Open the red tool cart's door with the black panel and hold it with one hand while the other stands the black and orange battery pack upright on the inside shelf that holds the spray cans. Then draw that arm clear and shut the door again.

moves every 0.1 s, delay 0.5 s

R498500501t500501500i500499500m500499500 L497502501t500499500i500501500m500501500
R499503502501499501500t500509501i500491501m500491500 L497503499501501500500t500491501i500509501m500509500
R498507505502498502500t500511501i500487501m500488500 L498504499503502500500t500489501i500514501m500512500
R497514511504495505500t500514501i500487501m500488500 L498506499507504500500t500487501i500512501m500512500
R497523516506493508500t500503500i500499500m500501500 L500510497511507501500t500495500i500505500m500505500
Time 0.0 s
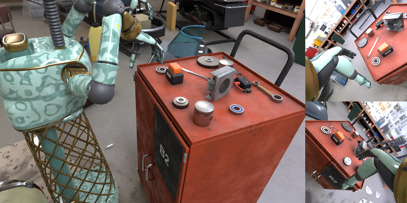C537 R499580408500600500588500548081t513490603i518589604m503590605e470580366 L489565478500600500412500452081t513510603i518411604m503411605e428555488

R496529519507492511500t500512500i500494500m500497500 L501513494513509501500t500495500i500503500m500505500
R494533519507492514500t500503500i500497500m500495500 L502515492514510501500t500491500i500505500
R491535517506493516500m500495500 L502515492515510500500t500498500i500501500
R488535516505493517500t500501500m500499500 L502515491515511499500t500491500i500505500m500503500
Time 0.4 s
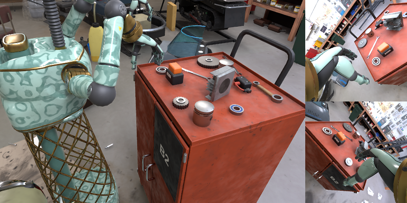C537 R499583410496600504586502551064t513500605i518577606m503579605e471582365 L490566477500600505411502455064t513500605i518424606m504422605e428554488

R486535515505494517500t501514499i500492500m500497500 L502515491514511498500t500503500i500498500m500501500
R484537513504495517500t500499500i500501500m500499500 L502516491514511497500
R483538512503495517500i500502500m500498500 L502516490513512496500m500499500
R482539512504495517500 L503515489513512495500
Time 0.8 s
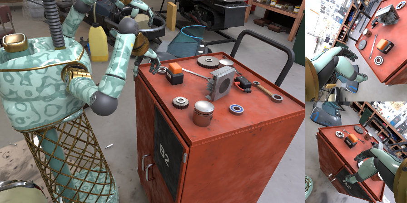C537 R497595417478597511579511560054t513507605i518573606m503575605e472588364 L492571474499597524406507467053t513493605i518428606m504426605e428555487

R480539512505496517500 L503515489512511494500
R479539511505498517500 L502516489512512494500
R480539512506500517500 L501516490511513493500e504503499
R482538513507502516500 L501515490510513493500e506504500
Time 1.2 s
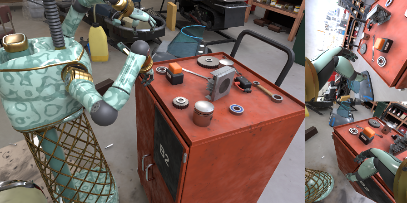C537 R489613424449585513566529569050t513509605i518571606m503573605e471597362 L494578470510588546402517489055t513494605i518427606m504427605e427554487

R486539512508506514500 L501515490510513493500e505503498
R490540511508510512500 L500516489510514493500e507505500
R494540508506513510500 L500517489509515494500e509506502
R499539506504515507500 L500516490508515494500e507505501
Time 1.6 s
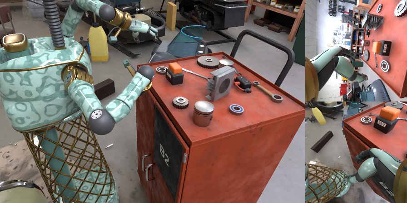C537 R480630429428567516554540574054t513506605i518573606m503573605e469603360 L497585465527576559404526511056t513495605i518426606m504427605e426553487

R501536504502517505500 L499516490508515495500
R502533502500519503500e496501498 L498515490508515495500
R502529500499519502500 L498515490507516495500
R502526498499518501500 L498515490507516495500
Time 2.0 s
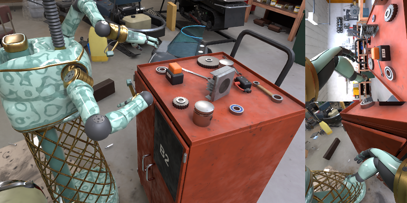C537 R475645433419551530554543572054t513506605i518573606m503573605e466606359 L499590461545565562411531532056t513495605i518426606m504427605e427554488

R504523497499519500500 L497514490507516496500
R504521496499519500500 L497514489507516496500
R505519495499518499500 L496514490507516495500
R505517493498518499500 L496514491506517495500
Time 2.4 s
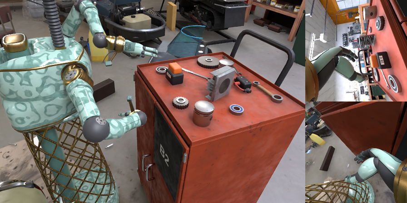C537 R477662435428543554569546555054t513506605i518573606m503573605e464607358 L500597455566552555425532559056t513495605i518426606m504427605e429555489

R505515492498519498500 L495514491506517495500
R506515490498519498500 L494514491506516495500e512512506
R507514489498518497500 L492514491505517495500
R507513487498518496500 L491515492505517495500
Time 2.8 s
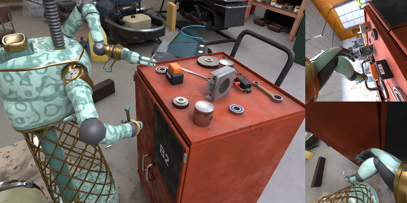C537 R480672434446544572582547533054t513506605i518573606m503573605e462609357 L500603450581541542444529578056t513495605i518426606m504427605e431557490

R507511486498518495500 L490515492505517494500
R508510485497517494500 L489514492504517494500
R508510485496516493500 L487514493503517494500
R507509485496516492500 L486515494503517494500
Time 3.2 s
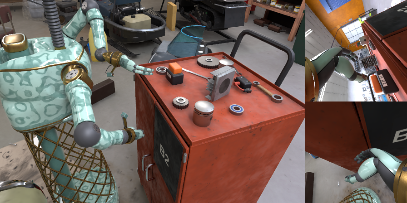C537 R483678430466546582588546511054t513506605i518573606m503573605e459611356 L498609445591533526465525590056t513495605i518426606m504427605e434560493

R507508486495516491500 L485515494503517494500
R506507486494515490500 L484514494504517493500
R506507487493514490500 L484514494504517493500
R505507488492513490500 L483514495504517493500e508515506
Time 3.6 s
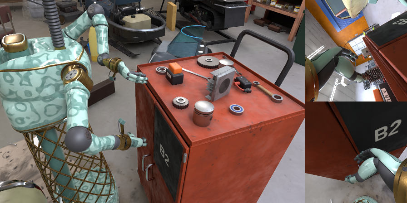C537 R488684422495552585591537483054t513506605i518573606m503573605e451616355 L494615440597523501495520598056t513495605i518426606m504427605e440566498

R504506489492512490500 L483515496504517493500
R503505491492511490500 L483515497504517493500
R501503493493509492500 L483514497503516494500
R500502496495506495500 L484512498503515494500
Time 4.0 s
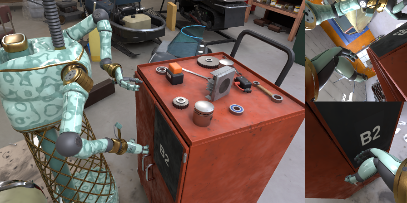C537 R493687416522557579589521459054t513506605i518573606m503573605e443622356 L488622436596514477522514597056t513495605i518426606m504427605e443572501

R500501498497503497500 L487510498503512495500
L490507499502508497500e502507501
L494504500501505498500e502507502
Le501503501
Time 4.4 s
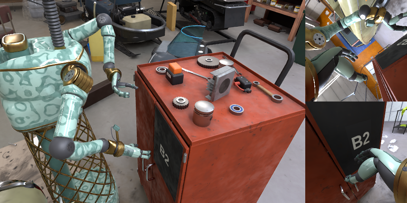C537 R495689412541561568583505445054t513506605i518573606m503573605e437628359 L482627434590507456543506590056t513495605i518426606m504427605e445576503

L498500500
hold
hold
hold
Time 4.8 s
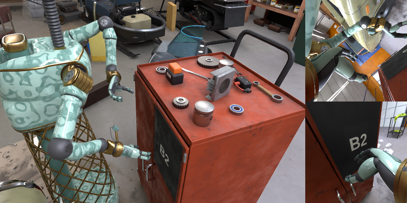C537 R495690410546562564581500442054t513506605i518573606m503573605e434630360 L477631433582503442558500582056t513495605i518426606m504427605e446580504

hold
R498500501 L498500501
hold
L498500501
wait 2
R499500500
R499504500e500504500 L498503501e501504498
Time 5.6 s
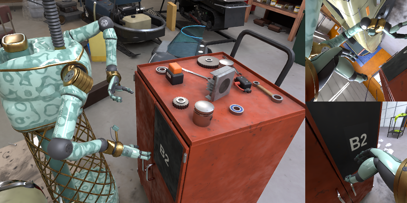C537 R495690411546562564581500442054t513506605i518573606m503573605e434630360 L476631433581503442558499581056t513495605i518426606m504427605e446580505

R499509500e500510500 L498509501e501510498
R499515501e501515499 L499516500e501517498
R499521501e502520500 L499521500e501522497
R499525500e501524501 L498525500e502525497
R499526500e500524501 L498526501e502526497
R499524501e501523501 L499525501e502525498
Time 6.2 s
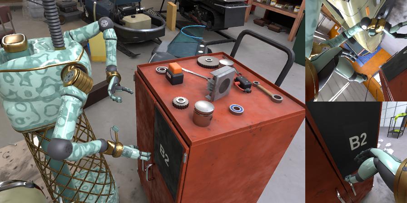C537 R495691410546562564581500442054t513506605i518573606m503573605e434631360 L476632433581503442558499582056t513495605i518426606m504427605e446581505

R499520501e501520500 L499520501e501521498
R499519500e501519500 L498519501e500519498
R498520500e501520500 L498520500e501521498
R499519501e502519499 L499519500e500520498
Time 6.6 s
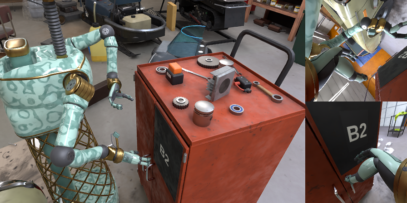C537 R495701410546562564581500442054t513506605i518573606m503573605e434640361 L476642433581503442558500582056t513495605i518426606m504427605e447590504

R499518501e502519499 L499519501e500519498
R499520500e501520500 L499521501e501521498
R499520500e501520500 L498521500e501521498
R499520501e501520500 L498520500e501520498
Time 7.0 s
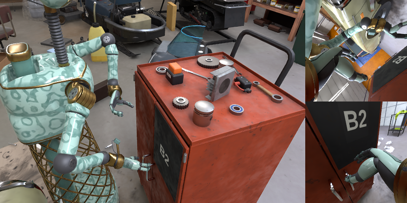C537 R495712410546561564581500442054t513506605i518573606m503573605e433651361 L476652433581503442558499582056t513495605i518426606m504427605e447602504

R499519500e501519500 L499518500e500519498
R499518500e501518499 L499518501e500519498
R499517500e502518499 L499518501e500519498
R499514501e502517498 L499515501e499516499
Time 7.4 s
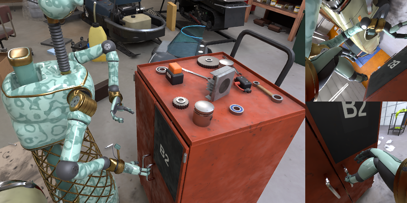C537 R495720410546561564581500442054t513506605i518573606m503573605e434660361 L476661433581503442558499582056t513495605i518426606m504427605e447611504

R499509501e502512498 L499509500e498511499
Le500506498
hold
hold
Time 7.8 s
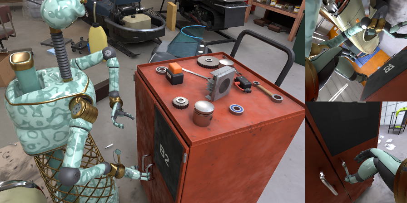C537 R495728410546562564581500442054t513506605i518573606m503573605e434668361 L476669433581503442558499581056t513495605i518426606m504427605e447619504

L498501501
hold
R500501501t500504500i500497500m500495500
R502504504
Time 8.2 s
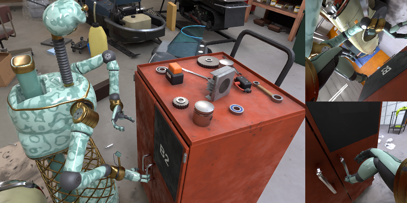C537 R495731410546562564581500442054t513506605i518573606m503573605e434671360 L476671433581503442558499582056t513495605i518426606m504427605e446621505

R505508509t500504500m500495500
R508513514t500504500i500497500m500495500e509517510
R510515517t500504500i500497500m500495500e515518512
R510515516t500504500i500496500m500495500e516516512
R509513513t500504500i500495500m500495500e514513511
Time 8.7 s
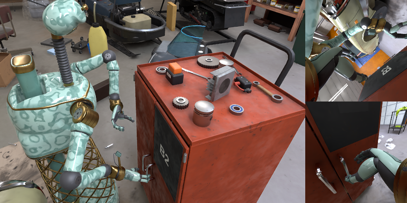C537 R495731411546562564581500442051t513507605i518572606m504570605e434671360 L476672433581503442558499582056t513495605i518426606m504427605e446621505

R507509510t500504500i500494500m500495500e509510509
R504506507t500504500i500494500m500495500e505507506
Rt500504500i500493500m500495500
Rt500505500i500493500m500495500
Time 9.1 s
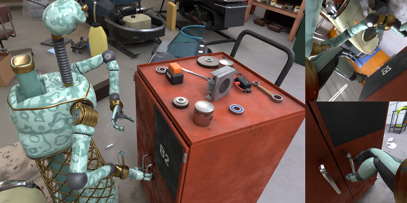C537 R499737417546561564581500442042t513512605i518568606m504564605e437678365 L476672433581503442558499582056t513495605i518426606m504427605e446621505

Rt500505500i500493500m500494500
Rt500505500i500493500m500494500
Rt500505500i500493500m500494500
Rt500505500i500493500m500494500
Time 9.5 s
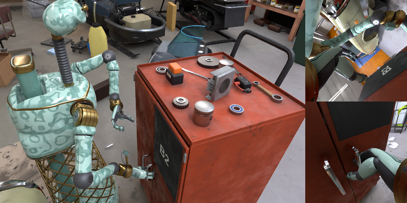C537 R502741421546561564581500442031t513516605i518561606m504558605e441683369 L476672433581503442558499582056t513495605i518426606m504427605e446621505

Rt500506500i500492500m500494500
Rt500506499i500492499m500494499
Rt500506500m500495500
R499500501t499506500i500497499
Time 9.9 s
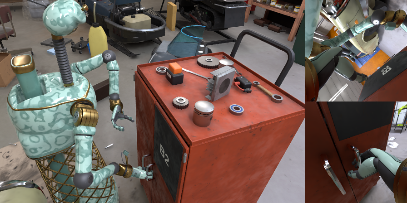C537 R502740421546561564581500442018t513522605i518553606m504551606e441683369 L476672433581503442558499582056t513495605i518426606m504427605e446621505

Rm500498500
Rt500506500
R498500500t501505498i499495498m500498498
R496500498500501500500t502515493i499488495m500494497
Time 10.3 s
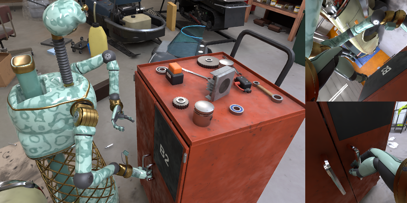C537 R502741421546562564581500442002t513529604i518544606m504544605e441683369 L476672433581503442558499582056t513495605i518426606m504427605e446621505

R492500496t503524487i498481491m501491495
R489500495t502515493i499487494m501494497
R486500492500501500500t501504498i498493497m500497498e500493494
R482500489500502500500t501508497i499489496m498496498e501491493
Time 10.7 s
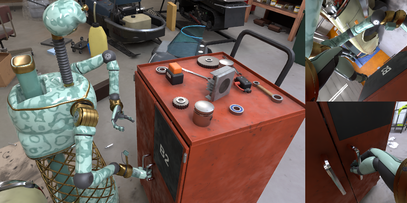C537 R502741421546561564581500442000t513534605i518544606m504542606e441683369 L476672433581503442558499581056t513495605i518426606m504427605e446621505

R480501486500502499500t503521489i501481491m499492496e496491493
R478501482500503499500t505529482i499476486m500490494
R478501481499503500500
R481501483500503500500t506527483i498478487m501491494
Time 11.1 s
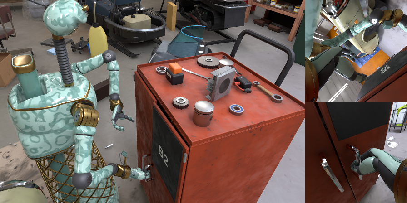C537 R498741418546562564581501441000t513537603i515544605m505540604e440681367 L476672433581503442558499581056t513495605i518426606m504427605e446621505

R485501486500502500500t506526484
R490501490t506525484i498482489
R494501494500501500500t504518489i499487493m501494496
Rt502510494i500492497m500496499
